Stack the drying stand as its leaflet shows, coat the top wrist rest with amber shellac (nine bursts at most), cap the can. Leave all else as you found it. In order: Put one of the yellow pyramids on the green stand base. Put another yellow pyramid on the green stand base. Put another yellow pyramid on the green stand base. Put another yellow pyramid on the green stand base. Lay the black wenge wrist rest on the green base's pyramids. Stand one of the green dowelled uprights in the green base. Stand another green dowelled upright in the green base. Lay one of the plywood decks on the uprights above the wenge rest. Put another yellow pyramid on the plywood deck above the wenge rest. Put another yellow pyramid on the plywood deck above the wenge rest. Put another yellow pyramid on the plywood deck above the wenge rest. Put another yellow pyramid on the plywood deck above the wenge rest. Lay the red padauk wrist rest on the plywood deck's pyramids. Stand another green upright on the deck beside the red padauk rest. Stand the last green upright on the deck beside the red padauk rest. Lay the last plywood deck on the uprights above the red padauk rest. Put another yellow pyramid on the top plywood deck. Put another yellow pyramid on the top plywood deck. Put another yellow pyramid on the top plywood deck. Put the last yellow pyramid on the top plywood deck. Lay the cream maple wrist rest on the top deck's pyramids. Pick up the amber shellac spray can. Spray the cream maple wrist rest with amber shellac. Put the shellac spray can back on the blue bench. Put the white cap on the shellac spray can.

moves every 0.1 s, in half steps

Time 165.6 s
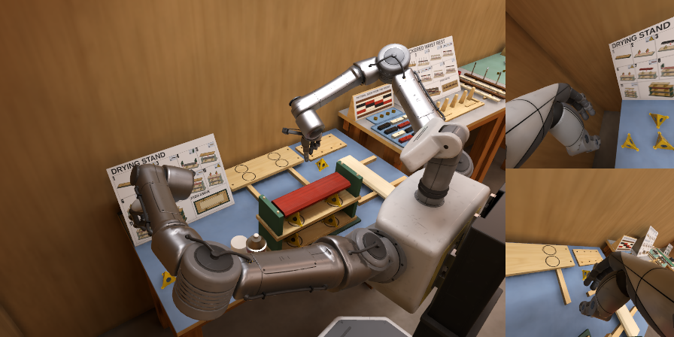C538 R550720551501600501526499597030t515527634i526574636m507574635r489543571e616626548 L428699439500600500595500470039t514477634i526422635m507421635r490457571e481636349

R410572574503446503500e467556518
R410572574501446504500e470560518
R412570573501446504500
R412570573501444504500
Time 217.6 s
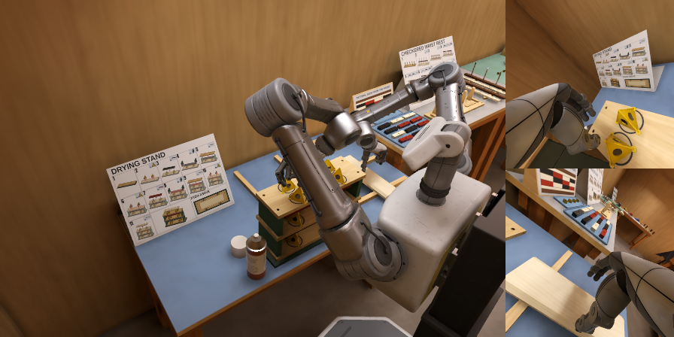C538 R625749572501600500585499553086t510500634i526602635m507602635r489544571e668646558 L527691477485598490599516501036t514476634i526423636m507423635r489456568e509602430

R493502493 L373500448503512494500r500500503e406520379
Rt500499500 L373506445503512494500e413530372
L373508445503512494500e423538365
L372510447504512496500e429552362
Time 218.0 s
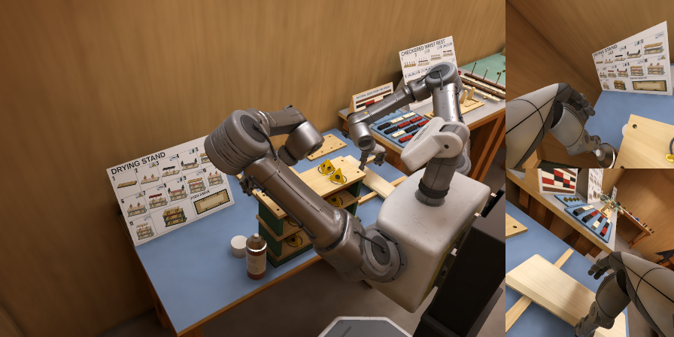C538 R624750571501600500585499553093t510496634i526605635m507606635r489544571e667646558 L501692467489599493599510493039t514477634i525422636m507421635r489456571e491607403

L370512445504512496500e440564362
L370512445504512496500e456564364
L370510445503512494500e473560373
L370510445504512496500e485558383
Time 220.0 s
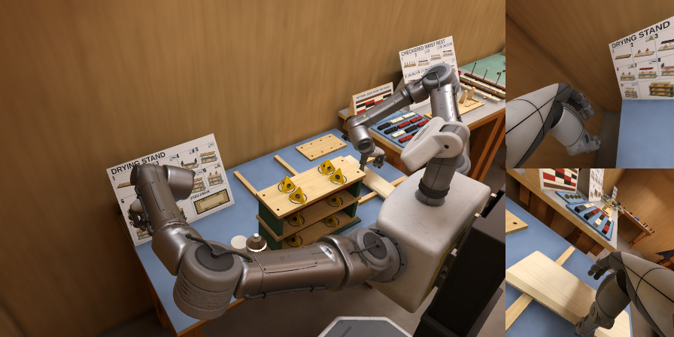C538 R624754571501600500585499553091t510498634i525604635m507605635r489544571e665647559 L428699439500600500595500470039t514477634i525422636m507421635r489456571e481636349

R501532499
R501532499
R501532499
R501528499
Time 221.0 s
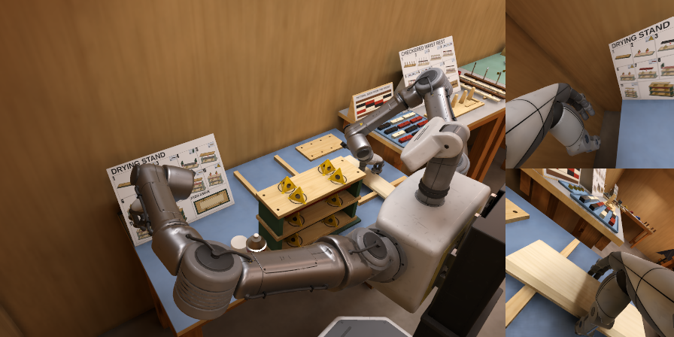C538 R624762571501600500585499553086t510500634i525601635m507603635r489544571e661652561 L428699439500600500595500470039t514477634i525422636m507421635r489456571e481636349

Rt502510500i500493500m500490500
Rt500507501i500496501m500498500
Rt501521501i499489501m500493500r500500497
Rt502535497i499482500m500487498
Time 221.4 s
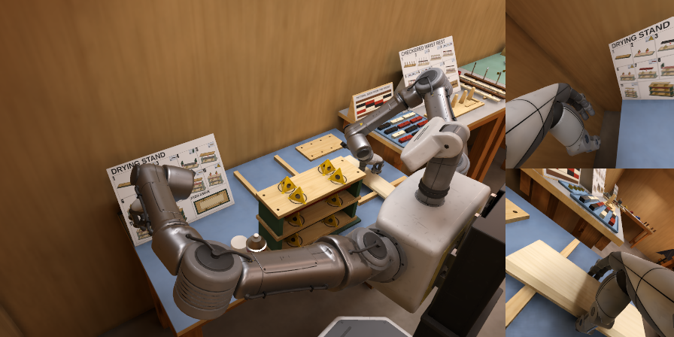C538 R624762571501600500585499553079t511503634i526598635m507598636r489544570e661652561 L428699439500600500595500470039t514477634i525422636m507421635r489456571e481636349

Rt502539496i499480500m500484498r500500497
R503500500t502539495i499479499m500483497r500500497
Rt502538495i498478499r500500497
R503498500t502538495r500500497
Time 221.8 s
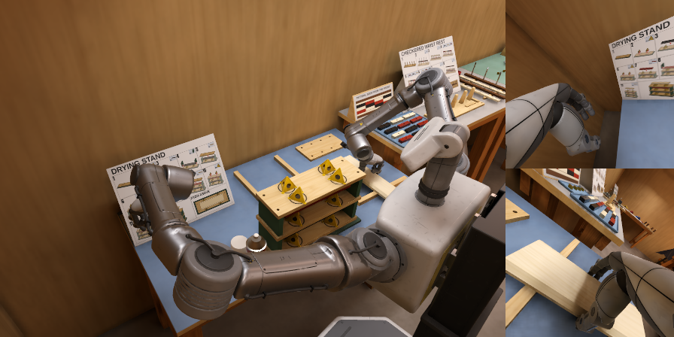C538 R624762571501600500585499553078t511504634i526597635m507598635r489544566e661652561 L428699439500600500595500470039t514477634i525422636m507421635r489456571e481636349

R501486499t502538495m499483498r500501497
R501470499t502538495r500501497
R501446499t502538495r500501497
R501422499t502538495r500501497
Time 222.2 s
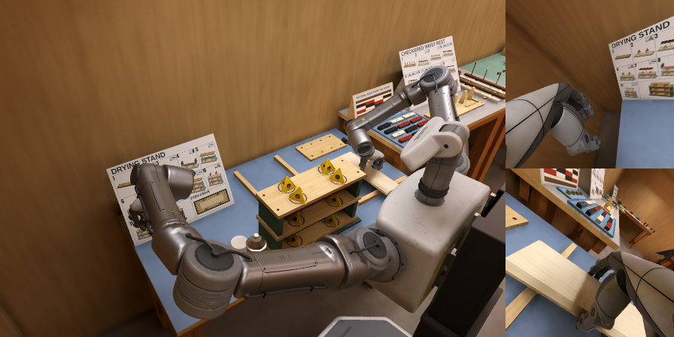C538 R624755571501600500585499553078t511504634i526598635m507598635r489545562e664650560 L428699439500600500595500470039t514477634i525422636m507421635r489456571e481636349

R500394500t502538495e541452473
R500372500t502538495r500501499e551448466
R500360497t502538495e554452464
R499356496500498500500t502538495e550458465
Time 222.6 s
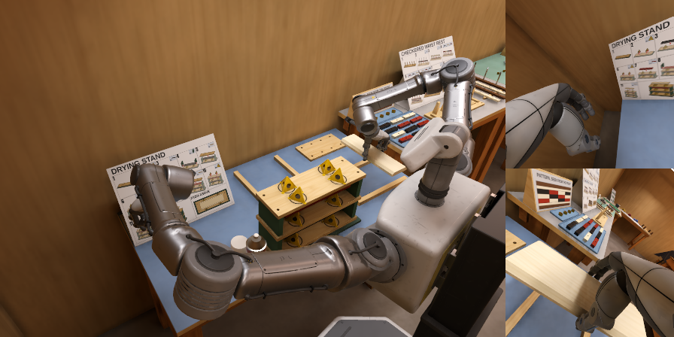C538 R624729571500600500585500553078t511504634i526598635m507598635r489546560e676640553 L428699439500600500595500470039t514477634i525422636m507421635r489456571e481636349

R490356487500494500500t502538495e537462469
R478360477500486500500t502538495e520464475
R458372457499474499500t502538495e494462483
R440388439499462499500t502538495e472456488
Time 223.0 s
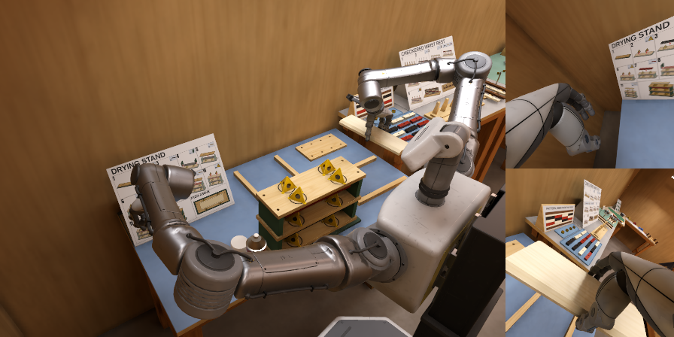C538 R618702565500600500577500564078t511504634i526598635m507598635r489546560e681632547 L428699439500600500595500470039t514477634i525422636m507421635r489456571e481636349

R421416420501452499500t502538495e448450495
R409442407500444500500t502538495i499479499e431448498
R402464400500440500500t502538495e415448499
R399478398500438500500t502538495e405450498
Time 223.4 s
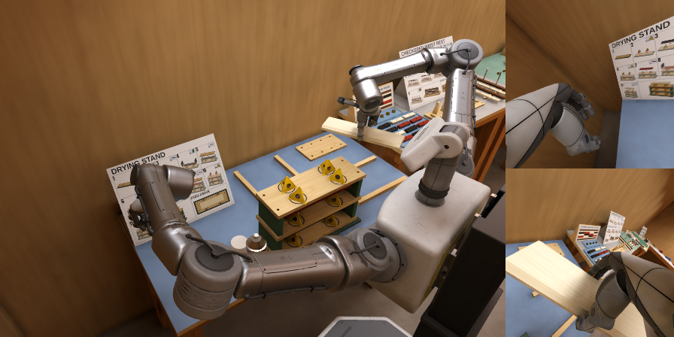C538 R599691546500600501546499589078t511504634i526598635m507598635r489546560e669622546 L428699439500600500595500470039t514477634i525422636m507421635r489456571e481636349

R399486395499436501500t502538495e401454494
R400488396497436500500t502538495e401458488
R400488396497436500500t502538495e400462484
R397486396497436503500t502538495e401468480
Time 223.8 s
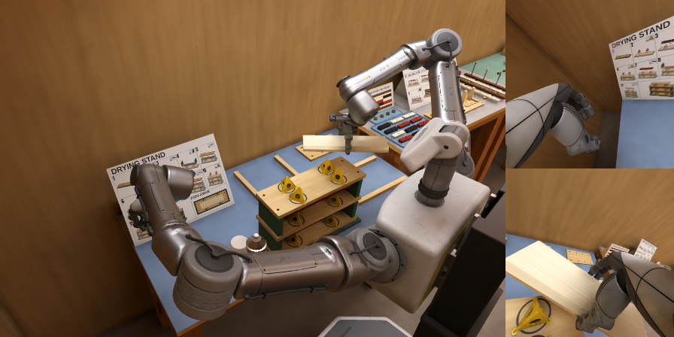C538 R578689526501600501503499600078t511504634i526597635m507598635r489546560e648613544 L428699439500600500595500470039t514477634i525422636m507421635r489456571e481636349

R397488396497436503500t502538495e404474477
R402492398497436503500t502538495e405480475
R406498402499438501500t502538495e410488477
R414506410497444503500t502538495e415498480
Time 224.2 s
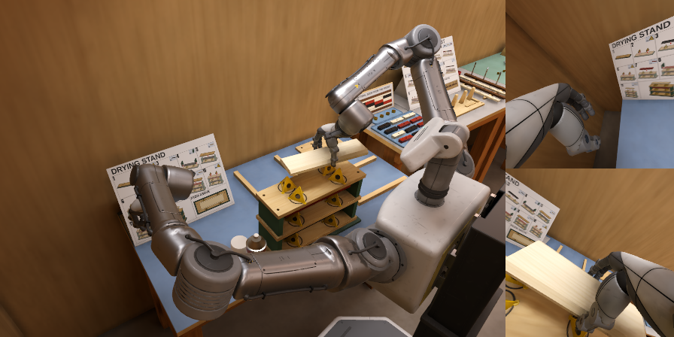C538 R557688505501600502460499592078t511504634i526597635m507598635r489546560e628607538 L428699439500600500595500470039t514477634i525422636m507421635r489456571e481636349

R440518436497460503500t502538495e435508488
R465524464497476503500t502538495e455512497
R487518484t502538495e477512503
Rt502538495e491508503
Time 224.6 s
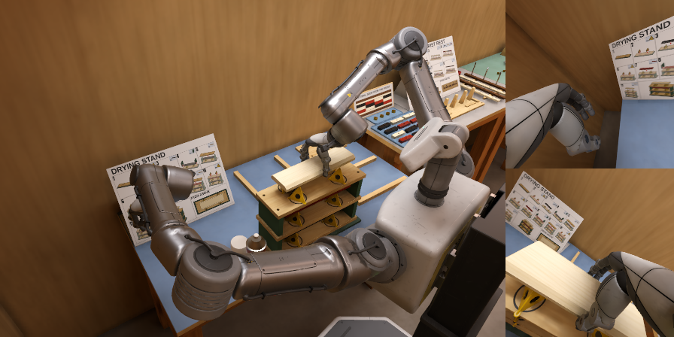C538 R550692499500600501447500585078t511504634i526597635m507598635r489546560e618608536 L428699439500600500595500470039t514477634i525422636m507421635r489456571e481636349

R503498497499498501500t502538495
Rt502538495
Rt502538495
Rt502538495
Rt502538495
R504498501t502538495i498479499
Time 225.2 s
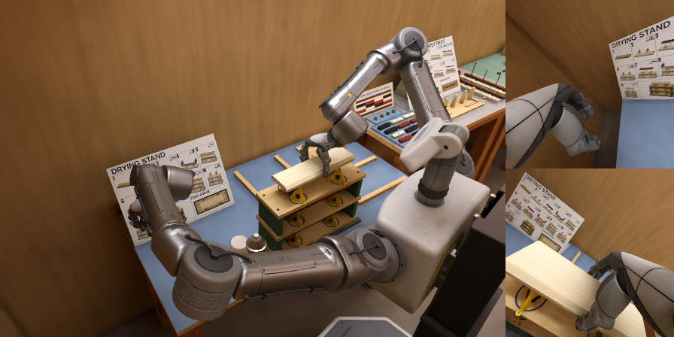C538 R550692498500600500446500584078t511504634i526597635m507598635r489546560e618609536 L428699439500600500595500470039t514477634i525422636m507421635r489456571e481636349

Rt502538495
Rt502538495m500483498
Rt502538495
Rt502538495
Rt502538495
R504498501501502501500t502538495
R504498501501502504500t502538495
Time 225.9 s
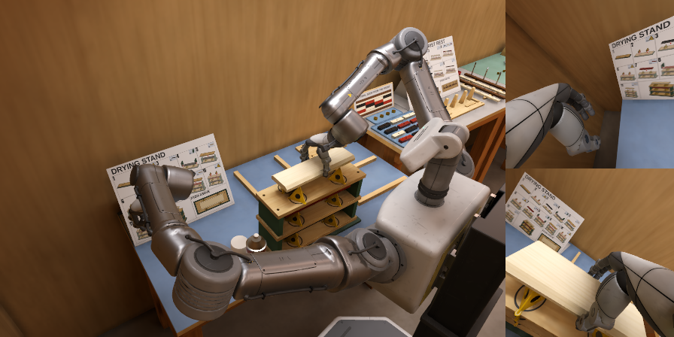C538 R550693499500600500446500584078t511504634i526597635m507598635r489546560e618609537 L428699439500600500595500470039t514477634i525422636m507421635r489456571e481636349

R504502501501502504500t502538495
R503506500t502538495
R503510500501500501500t502538495
R503510500t502538495
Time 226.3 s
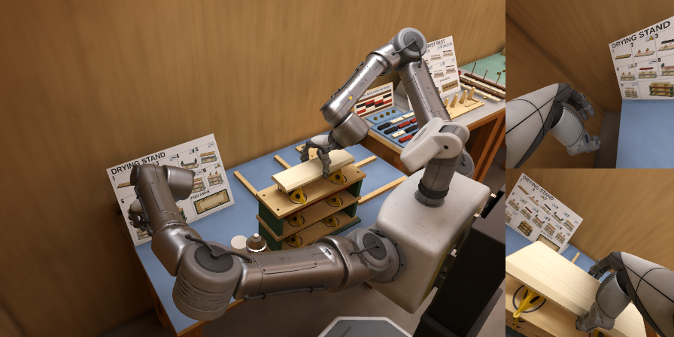C538 R550694499498600501447498585078t511504634i526597635m507598635r489546560e617609537 L428699439500600500595500470039t514477634i525422636m507421635r489456571e481636349

R504506499t502538495
Rt502538495
Rt502538495
R503500500t502538495m499483498
Rt502538495
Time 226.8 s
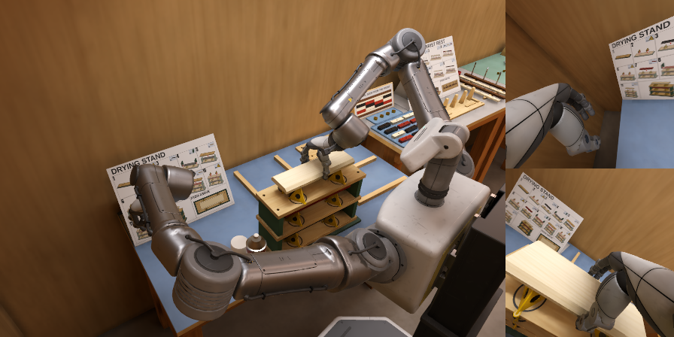C538 R551695499498600501447498585078t511504634i526597635m507598635r489546560e616610537 L428699439500600500595500470039t514477634i525422636m507421635r489456571e481636349

Rt502538495
R503496500t502538495
Rt502538495
R503498500t502538495
Rt502538495
Rt501523499i499487500m500490499
Rt500504500i500498500m500498500
R503500500t500499500i500501500m500501500
hold
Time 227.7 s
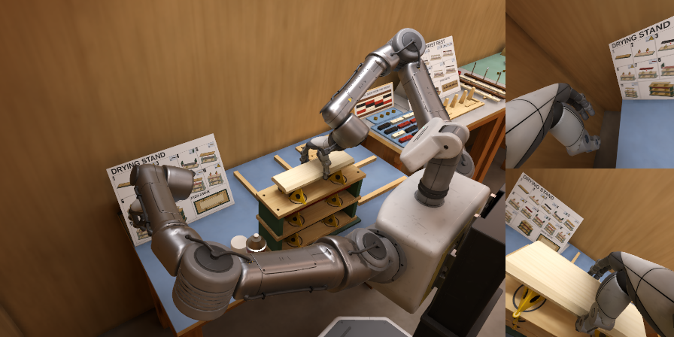C538 R550695499498600501447498585081t511502633i526599635m507599635r489546560e616610537 L428699439500600500595500470039t514477634i525422636m507421635r489456571e481636349

Ri500501500m500501500
Rt500500501i500501500m500501500
Rt500497500i500504500m500504500
Rt499493500i500507500m500507500r500498504
Rm500507500r500499506
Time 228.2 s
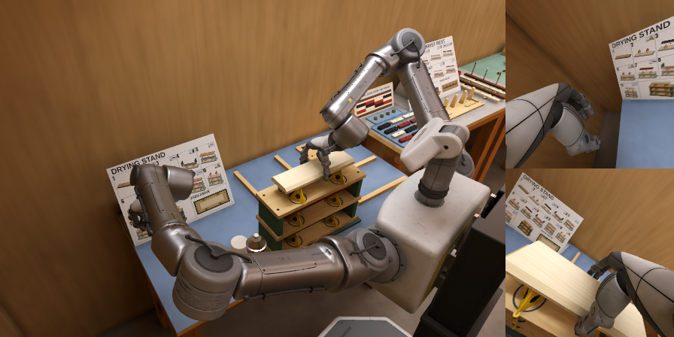C538 R550695499498600501447498585093t510496634i526605635m507605635r489545563e616610537 L428699439500600500595500470039t514477634i525422636m507421635r489456571e481636349

Rt500497500m500503500r500499506
R503490500i499500500r500499506
R503472500t500501500r500499505
R504458499
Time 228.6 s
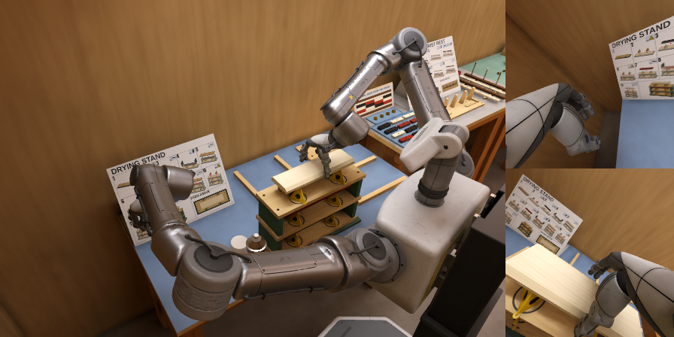C538 R550692499498600501447498585095t510495634i525607635m507607635r489544570e617609537 L428699439500600500595500470039t514477634i525422636m507421635r489456571e481636349

R504452499
R503460500
R503476500
hold
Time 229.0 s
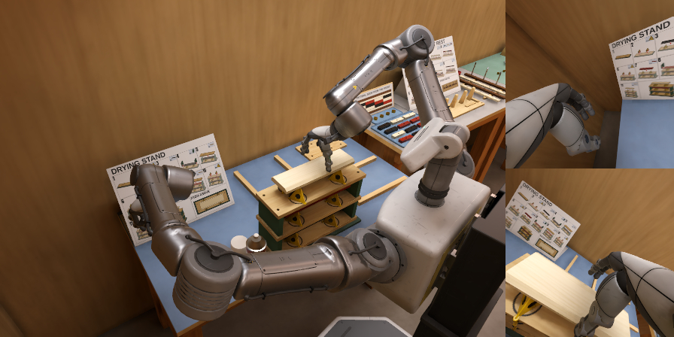C538 R551685499498600501447498585095t510495634i525607635m507607635r489544571e622607536 L428699439500600500595500470039t514477634i525422636m507421635r489456571e481636349

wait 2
Rt500502500i500502500
Rt503521504i501511497m499507500r500499505
Rt509556500i502525489m499526496r499504529
Rt515584484i502535480m498542487r496542556
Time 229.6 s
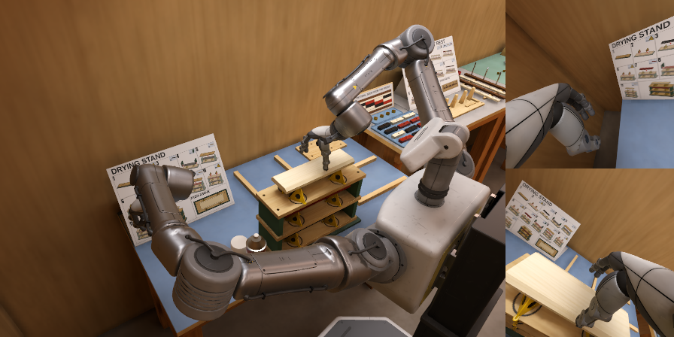C538 R551685499498600501447498585084t513518638i526619631m507617635r489542581e622607536 L428699439500600500595500470039t514477634i525422636m507421635r489456571e481636349

Rt516583468i502532477m498546477r493599537
Rm499527484r493605502
Rt505523482i501509492m499512490r496569476
Ri500502498r499518487
